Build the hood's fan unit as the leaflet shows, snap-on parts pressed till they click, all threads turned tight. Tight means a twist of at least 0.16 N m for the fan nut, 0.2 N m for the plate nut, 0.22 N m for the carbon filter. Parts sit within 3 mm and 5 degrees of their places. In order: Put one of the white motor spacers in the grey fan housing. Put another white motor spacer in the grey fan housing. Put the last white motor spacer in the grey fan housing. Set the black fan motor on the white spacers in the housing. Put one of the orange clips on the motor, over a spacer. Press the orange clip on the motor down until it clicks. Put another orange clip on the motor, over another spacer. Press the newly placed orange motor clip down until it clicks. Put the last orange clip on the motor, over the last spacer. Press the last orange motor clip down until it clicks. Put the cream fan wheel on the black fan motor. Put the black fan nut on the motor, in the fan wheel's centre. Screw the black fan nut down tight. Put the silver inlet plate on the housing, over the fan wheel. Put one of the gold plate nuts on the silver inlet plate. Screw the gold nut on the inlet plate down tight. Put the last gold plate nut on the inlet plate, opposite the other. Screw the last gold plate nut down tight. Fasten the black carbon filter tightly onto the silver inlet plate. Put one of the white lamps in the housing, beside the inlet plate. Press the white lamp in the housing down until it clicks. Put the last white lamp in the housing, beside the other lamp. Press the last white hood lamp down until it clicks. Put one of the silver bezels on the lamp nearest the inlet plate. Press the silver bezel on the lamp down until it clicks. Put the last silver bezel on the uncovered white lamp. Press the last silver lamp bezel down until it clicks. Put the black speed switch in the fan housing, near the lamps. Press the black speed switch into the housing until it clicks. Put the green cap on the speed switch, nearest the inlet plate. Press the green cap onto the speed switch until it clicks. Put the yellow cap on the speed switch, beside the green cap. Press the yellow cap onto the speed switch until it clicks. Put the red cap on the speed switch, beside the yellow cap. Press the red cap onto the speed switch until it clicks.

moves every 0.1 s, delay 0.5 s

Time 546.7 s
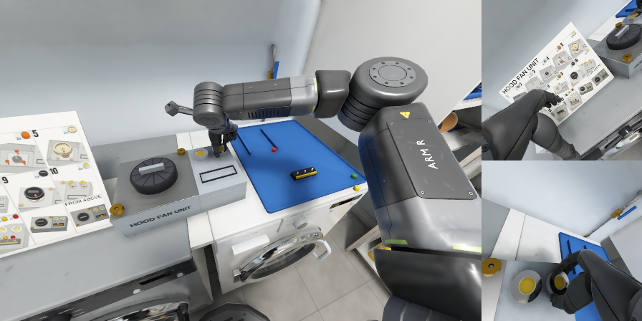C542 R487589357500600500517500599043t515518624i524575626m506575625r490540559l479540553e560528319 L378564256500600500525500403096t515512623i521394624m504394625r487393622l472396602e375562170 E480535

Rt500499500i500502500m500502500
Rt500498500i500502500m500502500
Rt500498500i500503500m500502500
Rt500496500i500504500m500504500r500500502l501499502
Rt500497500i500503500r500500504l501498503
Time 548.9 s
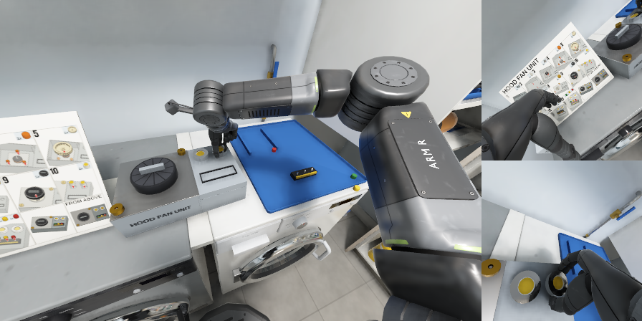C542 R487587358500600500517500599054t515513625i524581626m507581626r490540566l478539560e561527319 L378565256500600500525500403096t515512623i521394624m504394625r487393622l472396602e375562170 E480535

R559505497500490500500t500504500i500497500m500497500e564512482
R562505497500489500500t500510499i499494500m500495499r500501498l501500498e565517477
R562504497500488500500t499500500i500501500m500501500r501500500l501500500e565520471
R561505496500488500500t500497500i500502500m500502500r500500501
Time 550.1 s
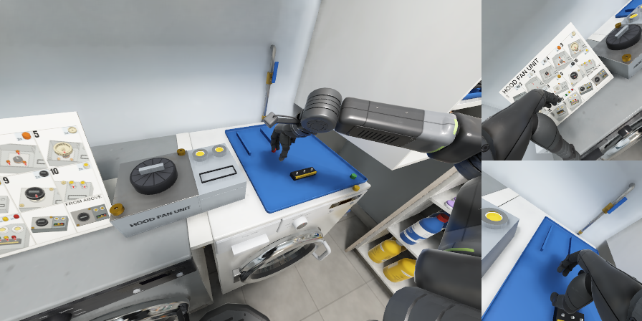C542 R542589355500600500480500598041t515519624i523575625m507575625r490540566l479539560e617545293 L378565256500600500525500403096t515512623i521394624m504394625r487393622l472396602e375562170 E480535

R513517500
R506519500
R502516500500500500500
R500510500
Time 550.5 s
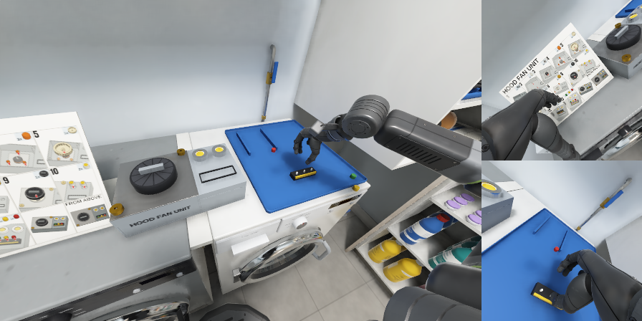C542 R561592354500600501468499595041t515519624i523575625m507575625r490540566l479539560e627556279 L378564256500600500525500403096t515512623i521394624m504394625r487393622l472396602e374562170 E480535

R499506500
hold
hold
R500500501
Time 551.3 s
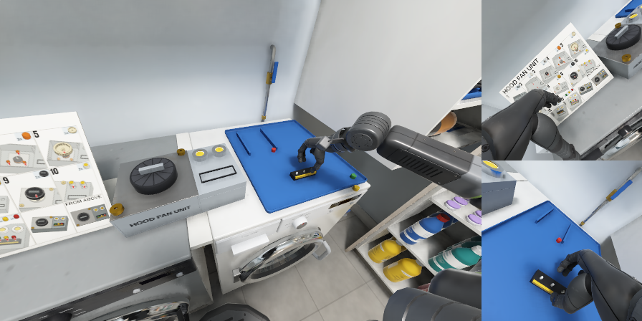C542 R564600353500600500466500594041t515519624i523575625m507575625r490540566l479539560e629558276 L378565256500600500525500403096t515512623i521394624m504394625r487393622l472396602e374562170 E480535

hold
R498499500
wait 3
R500505501
R500511501
R500517501
R500519501
R500516500
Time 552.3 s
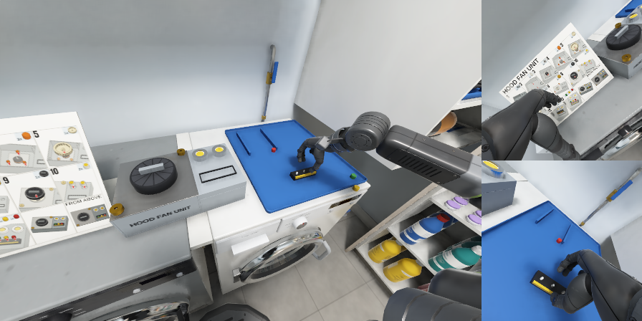C542 R564600353500600500466500594041t515519624i523575625m507575625r490540566l479539560e629558276 L378565256500600500525500403096t515512623i521394624m504394625r487393622l472396602e374562170 E480535

R500511500t500503500i500497500m500497500
R500506500t500505500i500495500m500495500
R500504500t500505500i500495500m500495500
Rt500504500i500495500m500495500
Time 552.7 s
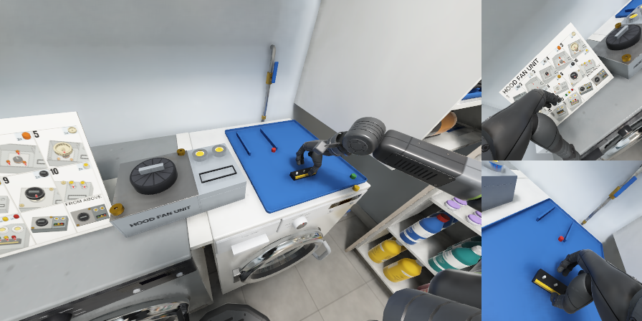C542 R564605354500600500466500594041t515519624i523575625m507575625r490540566l479539560e629559276 L378565256500600500525500403096t515512623i521394624m504394625r487393622l472396602e374562170 E480535

Rt500503500i500495500m500495500
Rt500503500i500495500m500495500
Rt500501500i500499500m500499500
Rt500506499i500499499m500499499r500500499l500500499
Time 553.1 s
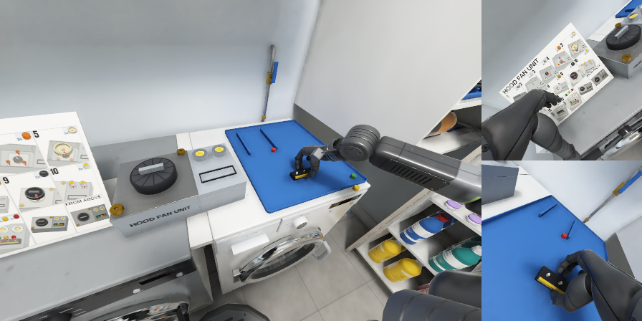C542 R564609354500600500466500594032t515523624i523570625m507570625r490540566l479539560e629559276 L378565256500600500525500403096t515512623i521394624m504394625r487393622l472396602e374562170 E480535

Rt501510498i500497499m500497499r500500497l500500497
R500500501t501512497i499495499m499495498
Ri499495499r500500497l501500497
Ri499493499m500493498r500500497
R500495500l501501498
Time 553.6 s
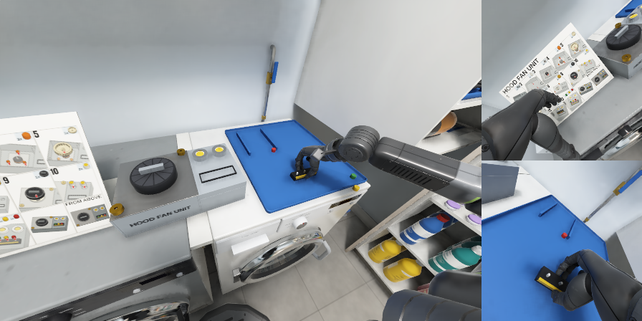C542 R564609354500600500466500594028t515524624i524567625m507567625r490540566l479539559e629559276 L378565256500600500525500403096t515512623i521394624m504394625r487393622l472396602e374562170 E480535

R500487500m500494498r500500497l500500498
R498479500
R494474499t501512497r500501497l500500498
R487474497
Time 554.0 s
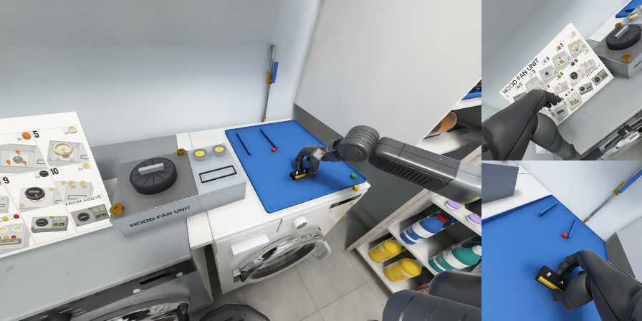C542 R564609354500600500466500594026t515526624i523567626m506567625r490540562l479540556e629559276 L378565256500600500525500403096t515512623i521394624m504394625r487393622l472396602e374562170 E480535

R479477495
R469482491t501511498r500501498l500501498
R459484488500499500500e487481523 Le499500500
R451484487e482476527
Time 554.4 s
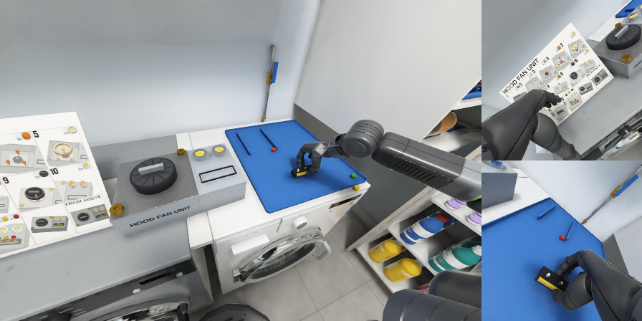C542 R563601353500600500466500594026t515526624i524566626m506566625r490540558l479540553e628558276 L378565256500600500525500403096t515512623i521394624m504394625r487393622l472396602e374562170 E480535

R447483486500499500500t501512497r500502499l500501499e477471531 Le500499499
R445484485499499500500e472471534
R446482485e469468532
R445482485500499501500e465468531
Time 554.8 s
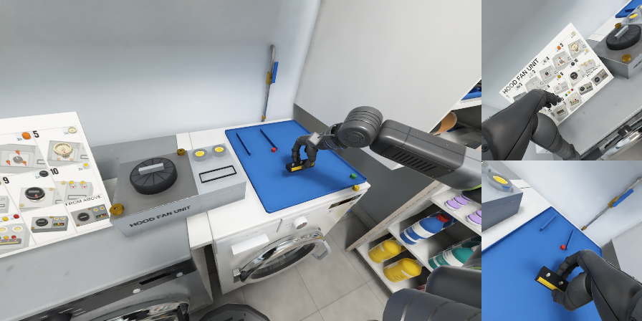C542 R552595350500600500466500594026t515525624i524566626m506566625r490541557l478541551e625554283 L378565256500600500525500403096t515512623i521394624m504394625r487393622l472396602e374563171 E480535

R446483485500499500500e461467529
R446483484500498500500
R447482485
R447483485500499501500
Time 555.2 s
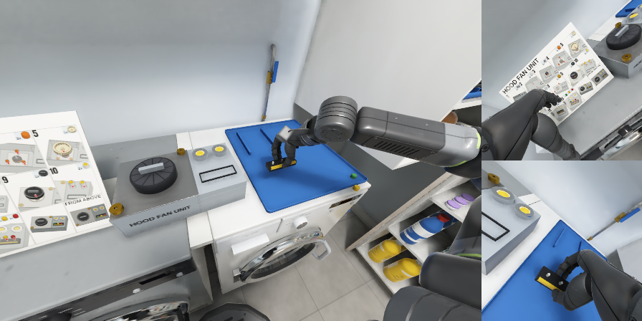C542 R532588345500600500465500594026t515526624i524566626m506566625r490543556l478542550e615542295 L378564256500600500525500403096t515512623i521394624m504394625r487393622l472396602e375562170 E480535

R449483486500499501500e451475517
R454486486e455477512
R463490489e462482508
R473498492500499501500
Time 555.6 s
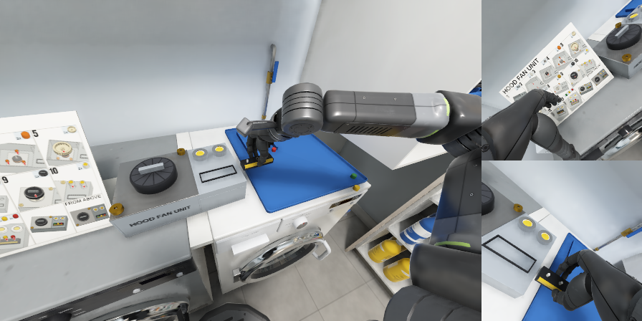C542 R511582339501600500463500593026t515526624i524566626m506566625r490543556l478542550e599530306 L378564256500600500525500403096t515512623i521394624m504394625r487393622l472396602e375562170 E480535

R482506495
R491514497
R497517499500500500500
R500517500
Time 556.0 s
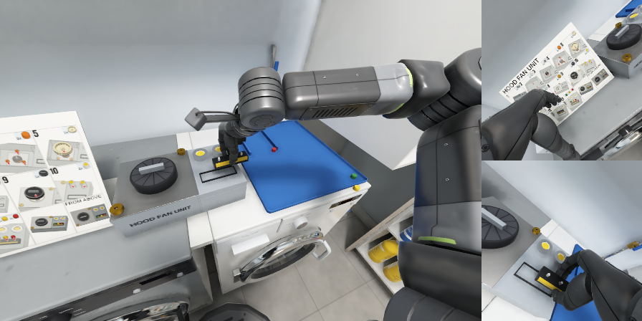C542 R493577334500600500462500593026t515526624i524566626m506566625r490543556l478542550e582521311 L378564256500600500525500403096t515512623i521394624m504394625r487393622l472396602e375562170 E480535

R500513500
R501508500
R501505500
hold
